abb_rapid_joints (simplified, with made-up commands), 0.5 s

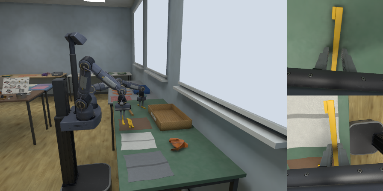R joints 15 12 -1 115 -26 49 -89, 369 -333 172, 0 0 -100, -100 1 0, 11. L joints 23 74 4 29 -23 71 -85, 643 437 15, 0 0 -100, 93 37 0, 28. Torso joints 594. Base. Camera 312 -1622 688, 17 95 -25, 99 -17 0
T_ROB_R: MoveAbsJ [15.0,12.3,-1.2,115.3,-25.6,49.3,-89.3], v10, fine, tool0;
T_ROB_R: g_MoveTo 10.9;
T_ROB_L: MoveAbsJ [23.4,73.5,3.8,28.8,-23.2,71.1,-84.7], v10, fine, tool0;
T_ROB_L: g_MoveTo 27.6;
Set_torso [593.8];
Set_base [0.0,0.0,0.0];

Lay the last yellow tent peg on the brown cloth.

T_ROB_R: g_MoveTo 0.0;
T_ROB_L: MoveAbsJ [23.4,73.7,3.8,28.4,-23.2,71.4,-84.8], v10, fine, tool0;
T_ROB_L: g_MoveTo 2.6;
Set_base [0.0,-0.1,0.0];
